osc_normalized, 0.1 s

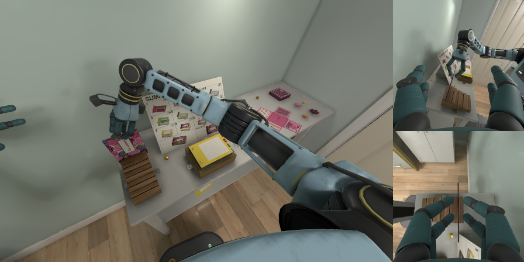R 511 114 224, -6 53 -85, 99 15 2, 16, tips 19 -16 131, 19 16 131, -19 16 131, -19 -16 131. L 474 304 363, 22 -97 -15, -93 -25 26, 112, tips 19 66 131, 19 -66 131, -19 -66 131, -19 66 131. Base. Head -20 49. Camera 128 -25 591, 62 -23 -75, -34 -94 0

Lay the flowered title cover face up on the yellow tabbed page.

[0.000, 0.000, 0.000, 0.000, 0.000, 0.000, 0.71, 0.000, 0.000, 0.000, 0.000, 0.000, 0.000, 0.000, 0.000, 0.000, 0.000, 0.000, 0.000, 0.000, 0.000, 0.000, 0.000, 0.000, 0.000, -1.00, 0.000, 0.000, 0.000, 0.000, 0.000, 0.000, 0.000, 0.000, 0.000, 0.000, 0.000, 0.000, 0.000, 0.000, 0.000, 0.000, 0.000]
